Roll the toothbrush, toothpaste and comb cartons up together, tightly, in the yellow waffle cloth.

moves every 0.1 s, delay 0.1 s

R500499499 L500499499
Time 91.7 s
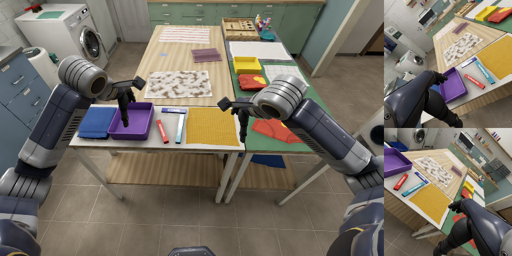C550 R539606342500600500494500600096t515488623i521606624m504606625r487607622l472604602e604593288 L447604355500600500506500400096t515512623i521394624m504394625r487393622l472396602e405599283

B503499499
B510497498
B519494495
B529490493
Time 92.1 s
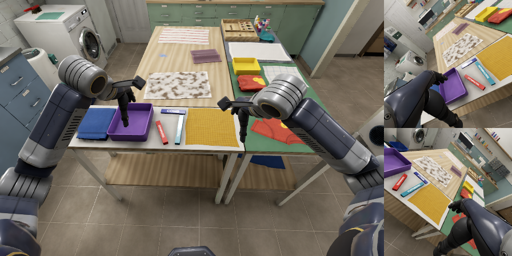C550 R539606343500600500494500600096t515488623i521606624m504606625r487607622l472604602e604593289 L447603356500600500506500400096t515512623i521394624m504394625r487393622l472396602e405599284

R502502503 B537487490
B543485489
B547484488
B550483487
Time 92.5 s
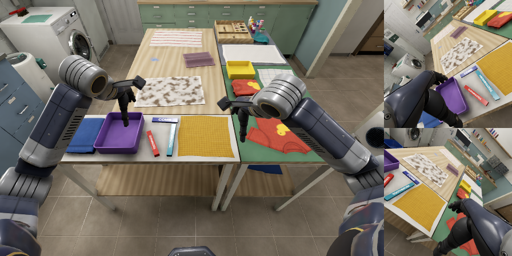C550 R539607343500600500494500600096t515488623i521606624m504606625r487607622l472604602e603593286 L447604356500600500506500400096t515512623i521394624m504394625r487393622l472396602e404599281

B551483487
B550484487
B547485488
B542486489
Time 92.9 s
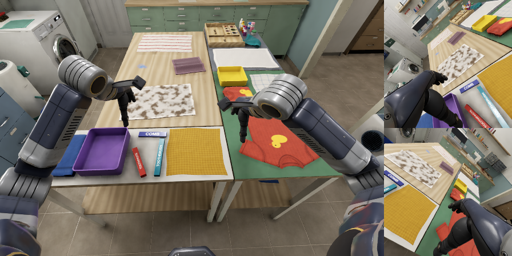C550 R539607342500600500494500600096t515488623i521606624m504606625r487607622l472604602e603593285 L447604355500600500506500400096t515512623i521394624m504394625r487393622l472396602e404599280

B535488491
B528490493
B519493495
B509497497
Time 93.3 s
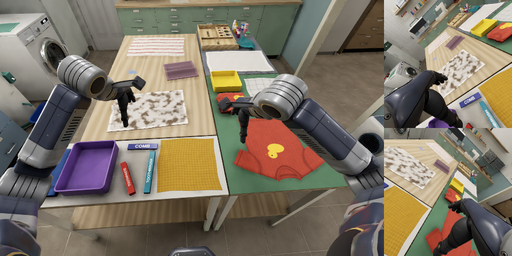C550 R539607341500600500494500600096t515488623i521606624m504606625r487607622l472604602e603593286 L447604354500600500506500400096t515512623i521394624m504394625r487393622l472396602e404599281

hold
hold
hold
hold
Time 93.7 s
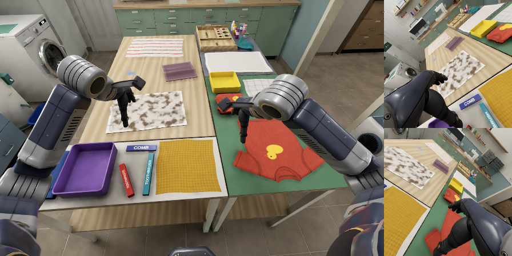C550 R539606342500600500494500600096t515488623i521606624m504606625r487607622l472604602e604593288 L447603355500600500506500400096t515512623i521394624m504394625r487393622l472396602e405599284

hold
hold
hold
hold
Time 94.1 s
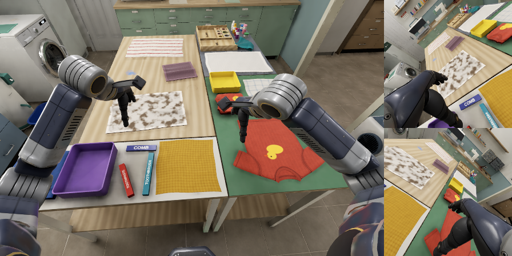C550 R539607342500600500494500600096t515488623i521606624m504606625r487607622l472604602e604593288 L447604355500600499506499400096t515512623i521394624m504394625r487393622l472396602e404599283

hold
hold
R500502499 L500502499
R500509500e499509501 L500509500e501509501
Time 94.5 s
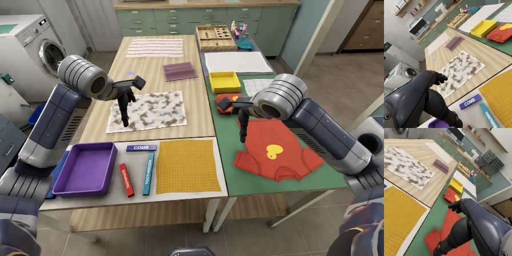C550 R539606342500600500494500600096t515488623i521606624m504606625r487607622l472604602e604593288 L447604355500600500506500400096t515512623i521394624m504394625r487393622l472396602e405599284

R500517499e500518501 L500517499e500517501
R500523499e500523500 L500523499e500523500
R500526499e500525498 L500525499e501524498
R500524499e499523499 L500523499e501523499
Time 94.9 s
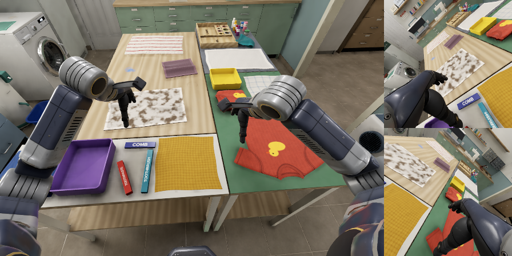C550 R539608342500600500494500600096t515488623i521606624m504606625r487607622l472604602e604592288 L447605355500600500506500400096t515512623i521394624m504394625r487393622l472396602e405598283

R500520498e500520501 L500520498e501521500
R500518498e500519501 L500519498e500520501
R500515499e499518503 L500516499e500517503
R500508499e499511504 L500508499e500510504
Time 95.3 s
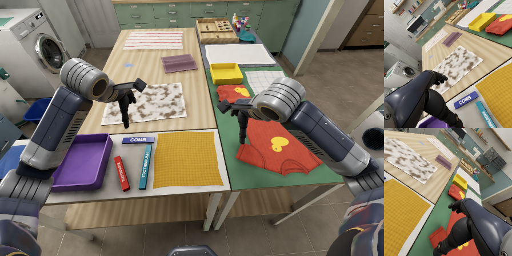C550 R539608342500600500494500600096t515488623i521606624m504606625r487607622l472604602e604593287 L447605355500600500506500400096t515512623i521394624m504394625r487393622l472396602e405599283

hold
R500499499
hold
hold
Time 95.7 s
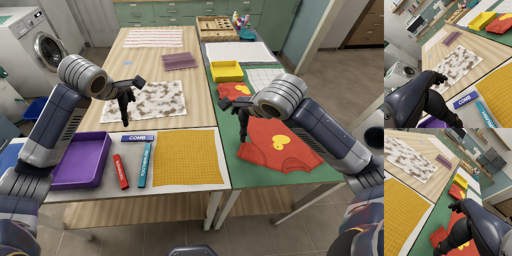C550 R539606342500600500494500600096t515488623i521606624m504606625r487607622l472604602e604593288 L447604355500600500506500400096t515512623i521394624m504394625r487393622l472396602e405599284

hold
Lm500503500
Li498500500m500520498r500513502l500503502
Li496500500m500547483r500546492l502524507
Li495500500m502556459r502561468l506556494
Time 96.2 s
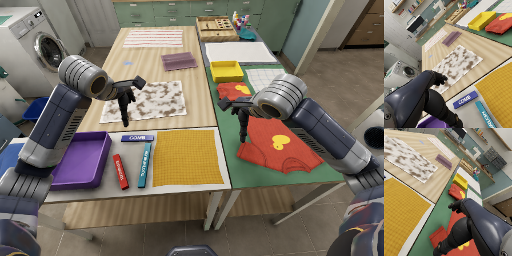C550 R539606342500600500494500600096t515488623i521606624m504606625r487607622l472604602e604593288 L447604355500600500506500400096t515512623i520394624m504406625r487401623l472398603e405599284

Lm502540454r503551450l507561465
Li498500500m502516466r502522454l505538452
Lr501505474
Ll500500486
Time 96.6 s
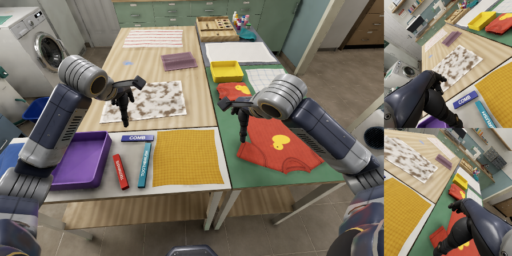C550 R539606342500600500494500600096t515488623i521606624m504606625r487607622l472604602e604593288 L447604355500600500506500400072t515512623i516396624m506456577r490460572l479462568e405599284

Lr500500497l500500496
Rm500497500
Ri498500500m500480498r500487501l500497502
Ri496500500m501453483r500460494l502476507
Ri495500500m502444459r502439468l506444494
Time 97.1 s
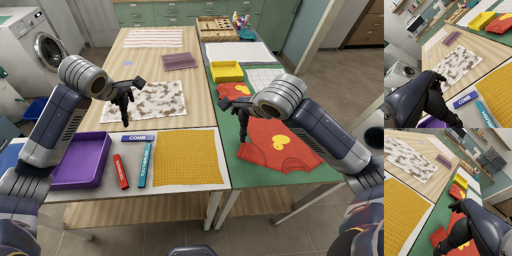C550 R539606342500600500494500600096t515488623i521606624m504601625r487604622l472604603e604593288 L447604355500600500506500400072t515512623i516395624m506456574r490460566l478461560e405599284

Rm502460454r503448451l507439465
Ri498500500m501484466r502475452l505461454
Rr501495473l502489464
Rl500500488
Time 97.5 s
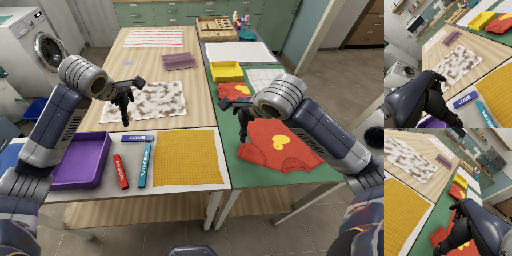C550 R539606342500600500494500600072t515488623i516604624m506544579r490540576l479538576e604593288 L447604355500600500506500400072t515512623i516395624m506456574r490460566l478461560e405599284

Rt500501500i499498500l500501494 Lt500498500i500501500
R502501497500498500500t500510501i499490501 L501503496500506500500t500490501i500509501
R504504494500496500500t500513501i500489501 L502507492500513500500t500487501i500511501
R505506492500494500500t500515501i500485501 L502509490500517500500t500485501i500516501
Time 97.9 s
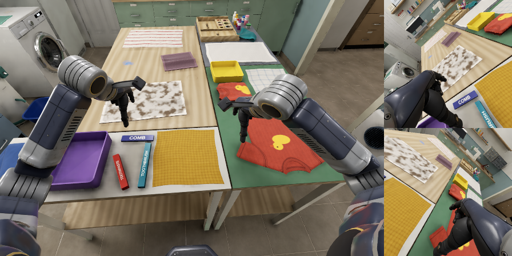C550 R539607342500600500493500600067t515491624i515601625m506544574r490540567l478539560e604593287 L447604355500600500502500400067t515509624i516398624m506456574r490460566l478461560e404600283

R506505492500494500500t500513500i500486500 L503510489500518500500t500486500i500514500
R506505492500494500500t500513500i500487500 L503510489500519500500t500487500i500513500
R506506493500494500500t500513500i500489500 L503510490500519500500t500486500i500513500
R506506493500494500500t500507500i500494500r500500499 L503510490500518500500t500487500i500513500
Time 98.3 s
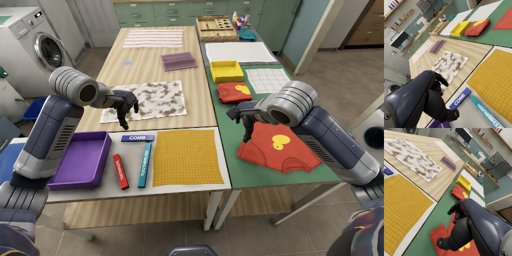C550 R542609339500600500484500599041t515508624i515583625m506544574r490540566l478539560e607596281 L449609351499600500475499403040t515491624i516416625m506456574r490460566l478461560e403604277

R506505492500494500500t500499500i500499500 L502511490500518500500t500496500i500505500l501500499
R506505492500494500500t500502500i500498500 L503511490500518499500t500503500e496504490
R505506493500494500500t500507499i501491499m501500499 L502510490500518499500t500498500i500502500
R505506493500494500500t499500500i500499500m501500500 L502510490500518500500t500497500
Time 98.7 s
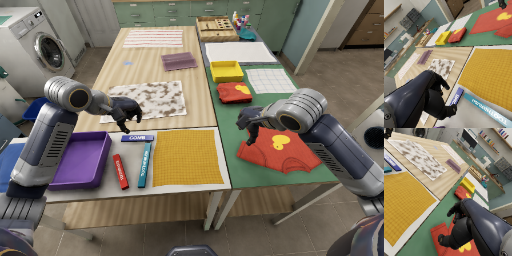C550 R544612336500600500475500597033t515513624i515578625m506544574r490540566l478539559e609599275 L450614347500600500449500414027t515482624i516425625m506456574r490460566l479461560e402607272

R506505493500494500500t500504500i500496500 L503510490500518500500t500495500i499503500
R506505492500494500500t500499500i499504500 L503510489500518500500t500493499i500506499
R506506492500494500500i500502500 L503510489500518500500t500499500i499500500
R506506493500494500500 L503510490500518500500t500495499i500505499m500500499r500499499
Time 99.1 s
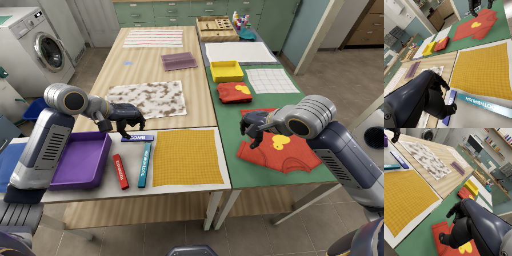C550 R547615334500600500466500594026t515518624i515574625m507544574r490540566l478539559e611602268 L451618343500600500428500431021t515478624i515429625m506456574r490460566l479461559e401609269

R506505493500494500500 L503510490500519500500t500501500i500498500m500501500r500499500
R506505492500494500500e503501485 L502510490500519500500m500500501
R506506492500494500500e503501485 L502510490500518500500m500500501
R506506493500494500500 L503511490500518500500
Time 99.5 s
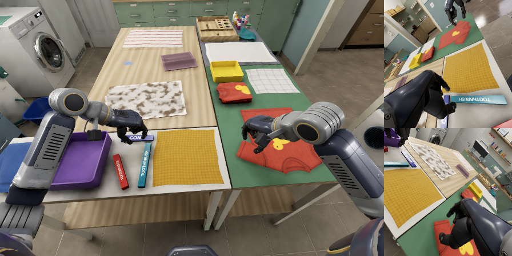C550 R550617331500600500458500591028t515517624i515576625m507544574r490540566l478539559e612603261 L452623339500600500411500454019t515477624i516430625m506457574r490460566l479461559e402609268

R506505493500494500500 L503511489500518500500
R506505493500494500500 L503510490500518500500
R505506493500494500500 L503511490500517500500
R505506493500494500500 L502515492500514500500
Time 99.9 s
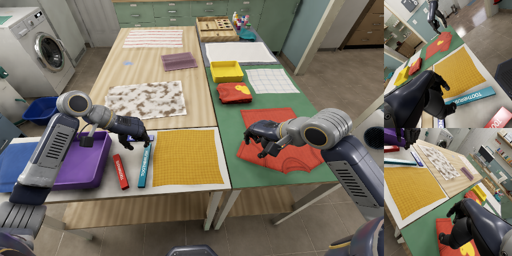C550 R552620328500600500449500586028t515517624i515576625m507544574r490540566l478539559e612605255 L454628335500600500402500480020t515477624i516429625m506457575r490459566l479461559e402610269

R506505492500494500500 L501520494500510500500e501502499
R506505492500494500500 L501525496500506501500
R505505492500494500500 L500529498
R504504495500496500500 L500522499500500500500
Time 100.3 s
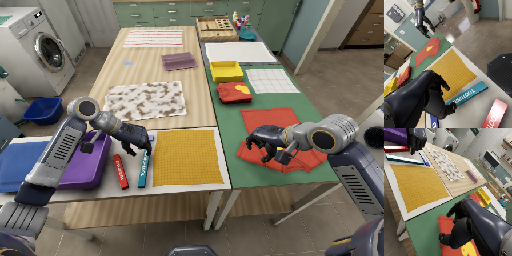C550 R555623325500600500441500581028t515517624i515576625m507544574r490540566l478539559e612606249 L455637332499600500400499497020t515477624i516429625m506457575r490459566l479461559e403611268

L499509499
L499501499
hold
hold
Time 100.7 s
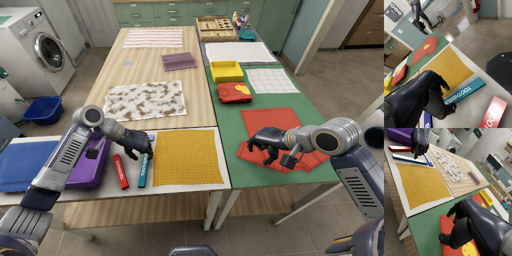C550 R556624324500600500439500579028t515517624i515576625m507544574r490540566l478539559e612607247 L454643332499600500400499497020t515477624i516429625m506457575r490459566l479461559e405613266

hold
R500499498
L500498498
R500499498
L500499499
hold
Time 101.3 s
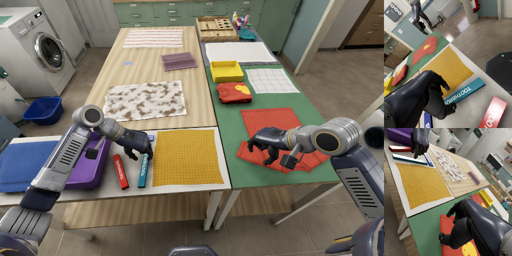C550 R556624324500600500439500579028t515517624i515576625m507544574r490540566l478539559e612607247 L454642332499600500400499497020t515477624i516429625m506457575r490459566l479461559e405613266

hold
L500506499
L500511498
L500513498
L500512499
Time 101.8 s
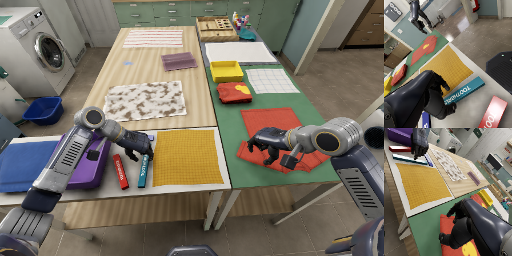C550 R556624324500600500439500579028t515517624i515576625m507544574r490540566l478539559e612607247 L455645332499600500400499497020t515477624i516429625m506457575r490459566l479461559e405614265

L500511499
L500510499
L500506499
hold
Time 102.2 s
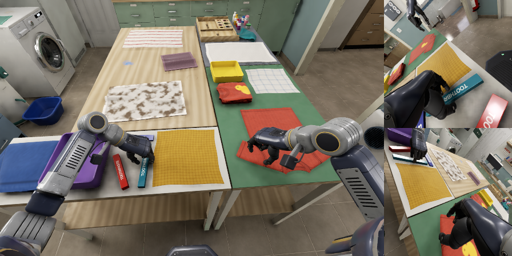C550 R556624324500600500439500579028t515517624i515576625m507544574r490540566l478539559e612607247 L455650332499600500400499497020t515477624i516429625m506457575r490459566l479461559e407616264

hold
L500500499t500497501i500502501
L500501499t500496501
Lt500495500i500504500
Lt500494500i500506500
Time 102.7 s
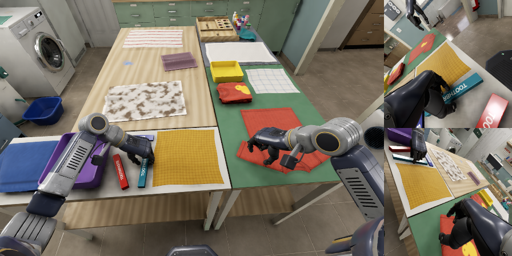C550 R556624324500600500439500579028t515517624i515576625m507544574r490540566l478539559e612607247 L455651332499600500400499497018t515476625i516429626m506457575r490459566l479461559e407616264

Lt500494500
Li500505500
Lt500499499i500502499
Lt500495498i500506498m500500499r500500499
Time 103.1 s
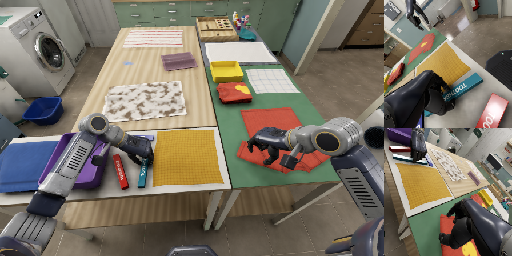C550 R556624324500600500439500579028t515517624i515576625m507544574r490540566l478539559e612607247 L455651332499600500400499497010t515471625i516434626m506457575r490459566l479461559e407616264

Lt501491497i501510497m500500497r500500497l500500498
L500499499t501488497i501511497l501500497
L500495499m500500497r500500497
L500490499m500500497r500500497l501499497
L504483499m500500497
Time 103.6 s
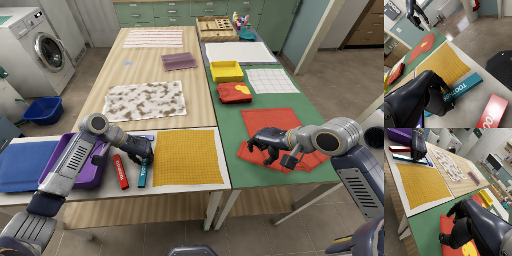C550 R556624324500600500439500579028t515517624i515576625m507544574r490540566l478539559e612607247 L455650332499600500400499497009t515470624i515436625m506456572r490460563l479461557e407616264

L507478499m500500497r500500497l500500498e495491509
L505484499m500500497r500500497l500500498
hold
Lm500500497r500499497l500499498
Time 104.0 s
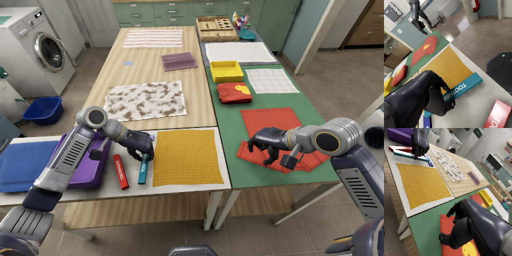C550 R556624324500600500439500579028t515517624i515576625m507544574r490540566l478539559e612607247 L457643332499600500400499497009t515470624i515436625m506456568r490460560l479461554e405614266

hold
Lt500489497m500500497l500499498
hold
L504499500500496500500m500499498r500499499l500499499
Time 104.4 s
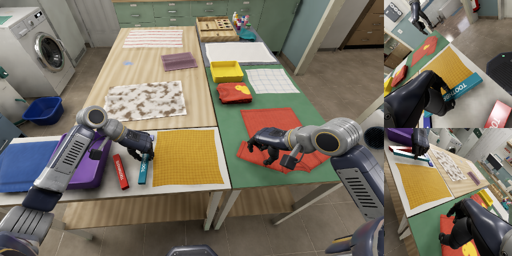C550 R556624324500600500439500579028t515517624i515576625m507544574r490540566l478539559e612607247 L457643332499600500400499497009t515470624i515436625m507456565r490459557l479460552e405614266

L510499501500489500500
L514500501500484500500
L516500501500483500500r499499499
L516500502501483499500
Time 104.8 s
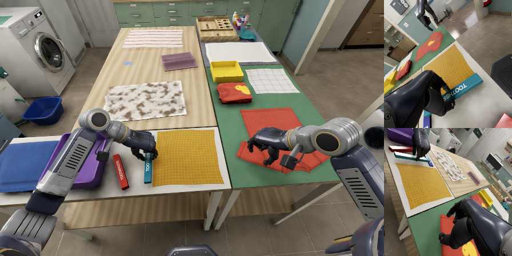C550 R556624324500600500439500579028t515517624i515576625m507544574r490540566l478539559e612607247 L460643332499600500402499482009t515470624i515436625m507455563r490458556l478459551e407616264

L516500502501483500500
L515500501500482500500
L516500501500482500500
L516500501500483500500
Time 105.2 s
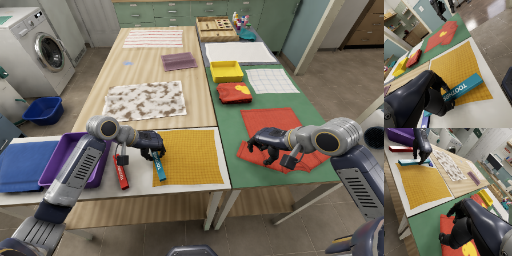C550 R556624324500600500439500579028t515517624i515576625m507544574r490540566l478539559e612607247 L467643334499600500410499457009t515470624i515436625m507455563r490457556l478459551e411620261

L515500501501483500500
L515500502501482500500e509505499
L516499502500482500500
L516499501500483500500
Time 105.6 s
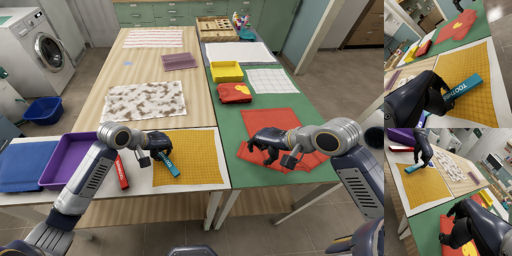C550 R556624324500600500439500579028t515517624i515576625m507544574r490540566l478539559e612607247 L474644335499600500424499434009t515470624i515436625m507455563r490457556l478459551e416623260

L515500501500483500500
L515500501500483500500
L515500501501482500500
L515500501501482500500
